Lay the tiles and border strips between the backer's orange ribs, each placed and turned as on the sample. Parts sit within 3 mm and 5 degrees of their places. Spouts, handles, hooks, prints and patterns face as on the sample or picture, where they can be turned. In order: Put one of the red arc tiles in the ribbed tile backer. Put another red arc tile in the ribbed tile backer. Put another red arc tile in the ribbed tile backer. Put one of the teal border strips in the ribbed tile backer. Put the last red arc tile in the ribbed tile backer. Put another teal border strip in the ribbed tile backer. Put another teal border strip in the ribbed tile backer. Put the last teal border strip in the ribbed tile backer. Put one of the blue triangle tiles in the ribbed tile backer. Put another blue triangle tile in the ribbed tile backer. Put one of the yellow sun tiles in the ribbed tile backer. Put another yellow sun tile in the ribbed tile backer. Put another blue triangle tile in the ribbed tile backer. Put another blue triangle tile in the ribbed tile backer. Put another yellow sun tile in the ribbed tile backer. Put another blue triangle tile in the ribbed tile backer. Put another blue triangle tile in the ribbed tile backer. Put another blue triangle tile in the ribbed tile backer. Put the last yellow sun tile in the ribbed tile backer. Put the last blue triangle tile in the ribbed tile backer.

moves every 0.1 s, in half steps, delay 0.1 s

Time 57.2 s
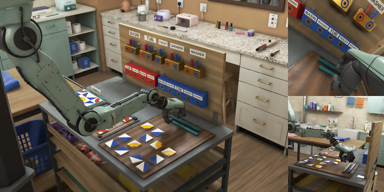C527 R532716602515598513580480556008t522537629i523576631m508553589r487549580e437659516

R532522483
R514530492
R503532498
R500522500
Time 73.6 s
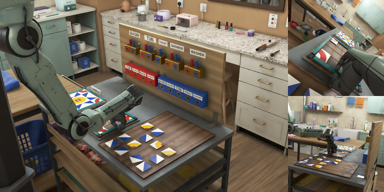C527 R458723601499600502436498577003t523540629i524570631m508554576r487552568e428662514

R500486500t500499500i500501500
R500482497t500498500i500502500m500500501r500500501
R512478489t500496500i500505500m500499504r500499503
R528478480t500493500i499508500m500499507r500499506
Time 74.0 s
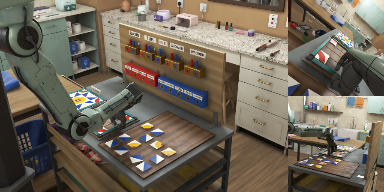C527 R459720601500600502436498577005t523539629i524572631m508554576r487552568e428662513

R546480468t499491501i498510500m500500507r500499506
R561484455498498501500t499490500i498510499m500500507r500499507
R569490449t499490502i499510500m499499506r500499506
R572496446498498501500t499493500i499507500m499499505r500498505
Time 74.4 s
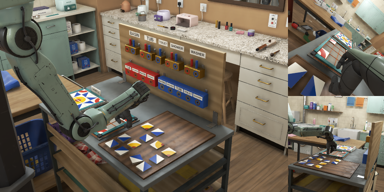C527 R468715594499600502435498576019t522530629i523582631m508553584r487550575e431662512

R574500445
R572502446t500499499
R564512452499498498500
R554524459
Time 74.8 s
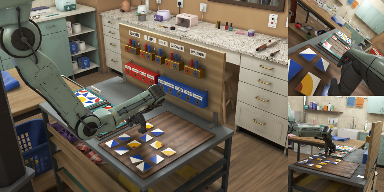C527 R484715582498600502435497576028t522523629i522589631m507552589r487548580e439660510

R541528471
R526524482
R511520492
R503516498
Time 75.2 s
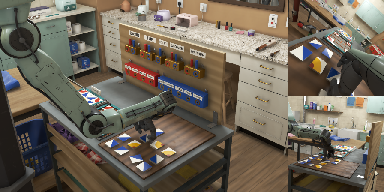C527 R493720575499600502434498575028t522523629i522589631m507552589r487548580e445658510

R498510501500500500500
hold
R500500500
hold
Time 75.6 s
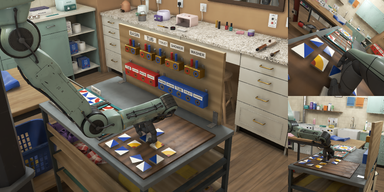C527 R493723575499600502434498575028t522523629i522589631m507552589r487548580e445657510

R500500500
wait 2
Rt500502500i500496500
R501500502t501504500i501495500
Rt501505500i501495500
Rt500505500i501495500
R500496500t500502499i500497499
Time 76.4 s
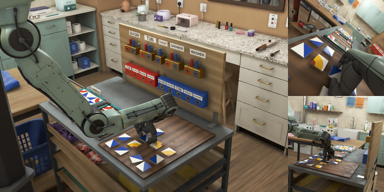C527 R494723575499600502434498575025t522525629i522586631m507552589r487548580e446657510

R500492500t500506498i501494498m501500497r500500497
R500484500t500508497i501491496m501500496r500500496
R498478501
R489474515t500510497i501490496m500500496r500500496
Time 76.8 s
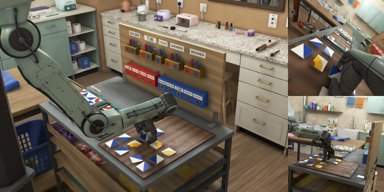C527 R494721575499600502434498575025t522525629i522586631m508552587r487548577e446657510

R477472533m500500496
R463478558498498501500m500500496r500500497
R449484577t501510497m500500496r500501497
R440492589
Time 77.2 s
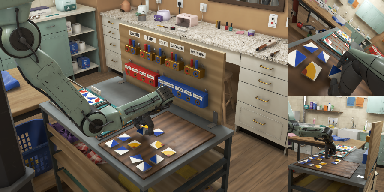C527 R489716583498600501434498575025t522525629i522586631m508552582r487548573e444657513

R438498593m500500496r500501497
R436500594500500503500
R436498594t500510497m500501497r500501497
R436498594
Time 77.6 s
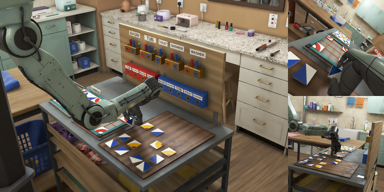C527 R475715603498600500433499574025t523525629i522586631m508553578r487549570e441655522

R436500594
R438500593501500502500m500501499r500502499
R438500593
R446502582
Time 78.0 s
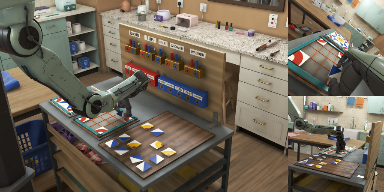C527 R461715623497600499433499574025t523525629i522586631m508554576r487551568e439650534

R454506569
R467512550501500502500
R480516531
R492514516
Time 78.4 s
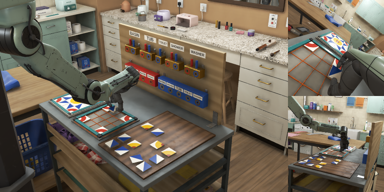C527 R451716638496600499433498574026t522525629i522586631m508554575r487552567e438642546

R498510504
hold
R502502499
hold
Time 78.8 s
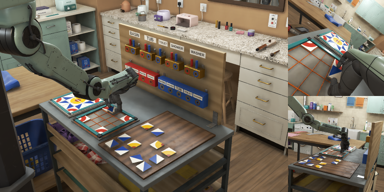C527 R450718640496600499433498574026t522525629i522586631m508554575r487552567e438640548

hold
hold
R502510499
R502518499498500501500
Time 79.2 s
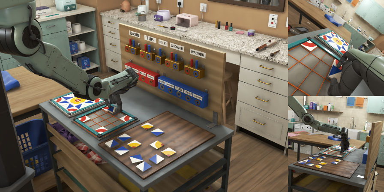C527 R450719641496600499433498574026t522525629i522586631m508554575r487552567e438640548

R502516499
R500508500
hold
hold
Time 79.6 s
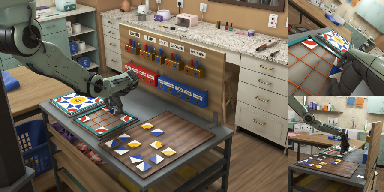C527 R450722640495600499433498574026t523525630i522586631m508554575r487552567e439638550

R500500500
hold
Rt500505499i501495499
R500498500t500501500i500499500
Rt500499500i500501500
R500498500
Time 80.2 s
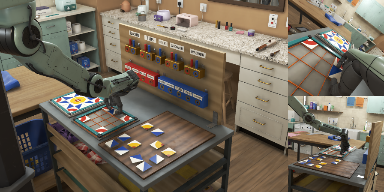C527 R450722640495600499433498574026t522525630i522586631m508554575r487552567e439638550

R500494500t500498500i500502500
R500490500t500498500i500504500m500499505r500498504
R503486490t500499499m500498509r500497507
R508482473i500502499m500499510r500497509
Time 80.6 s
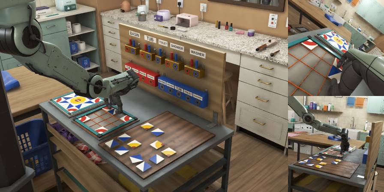C527 R450720641495600499433498574028t522523630i522588631m508554576r487552568e439639549

R513480452m500499508r500498508
R517480437m500500505
R518484428500500500500m500500503r500500503
R522490416502500499500m500500502
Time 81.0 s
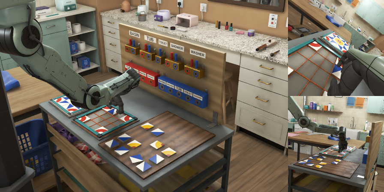C527 R453716631496600499433498574029t522523629i522590630m508552587r487548578e436648539

R527498403r500500501
R530502393499498498500
R529502392499498498500
R529502392500500500500
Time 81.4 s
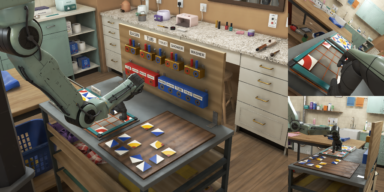C527 R459715611497600501433498574029t522523629i522590630m508552589r487548579e433658523

R530502393500500500500
R527512403499500498500
R523524415
R517530437499498498500
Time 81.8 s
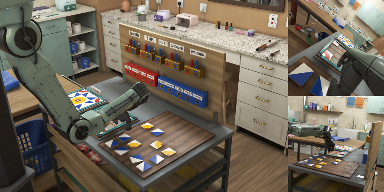C527 R465715588498600502433497574029t522523629i522590630m508552589r487548579e428664508

R512528458
R507524478
R503520493
R500512500
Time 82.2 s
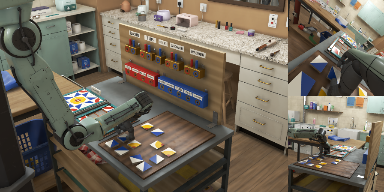C527 R467721578499600502433497574029t522523629i522590630m508552589r487548579e426665503

hold
hold
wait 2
Rt500502500i500497500
R497500500t500504500i500495500
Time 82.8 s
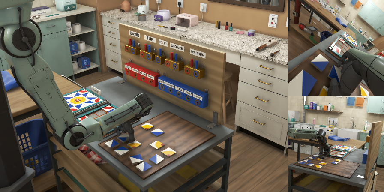C527 R467723578499600502433498574029t522523629i522590630m508552589r487548579e426665503

hold
Rt500505500i501495500
R500496500t500501500i500499500
R500492500t500504499i501496499m500500498r500501498
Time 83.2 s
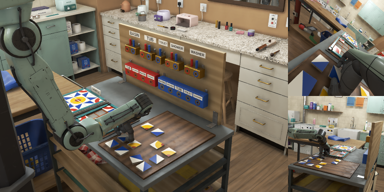C527 R467723578499600502433498574025t522525629i522586631m508552589r487548579e426665503

R500484500t500507497i501493497m500500496r500500496
R500478503t500508497i501492497
R499474516t500509498i501491497m500500496r500500496
R496474532m500500496r500500497
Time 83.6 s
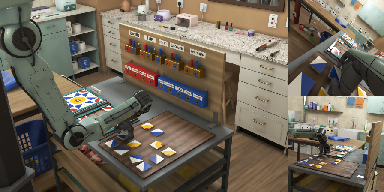C527 R467719578499600502433498574025t522526629i522586631m508552586r487548576e426665503

R492478555498500501500m500500496r500500497
R489484574t501509497m500500496r500501497
R487492585500500503500
R485496589500500503500m500500496r500501497
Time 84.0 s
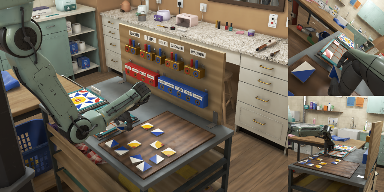C527 R465715592498600500433498574025t522526629i522586631m508552581r487549572e430663510

R486498591
R486500591t500509497m500501497r500501497
R485500589501500502500
R486498588
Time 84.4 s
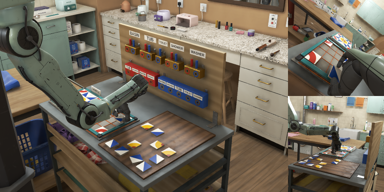C527 R462715612497600499432498574025t523526629i522586631m508553577r487550569e435657523

R488500580500500500500m500501499r499501499
R488506567
R493512549
R496516532
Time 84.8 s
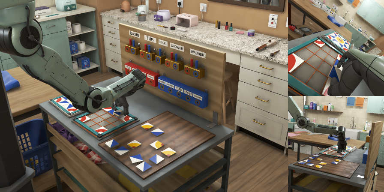C527 R459716628496600498432499573025t523526629i522586631m508554576r486551568e439648537

R498514514
R500510503501500502500
hold
hold
